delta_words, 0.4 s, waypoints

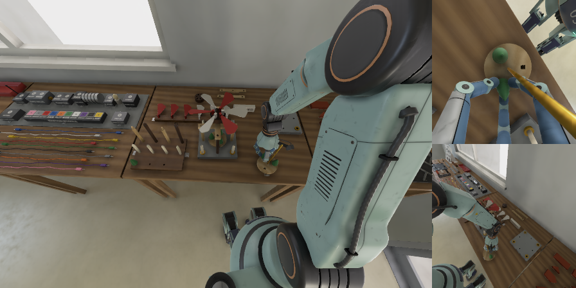R 231 618 301, 11 97 -23, -94 2 -35, 19, tips 0 -18 146, 14 8 147, -16 9 146. Base. Camera 673, 0 86 51, 100 0 0

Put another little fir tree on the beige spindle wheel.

R right 0 tipaway 0 open 18t500492501i510505500m493504501
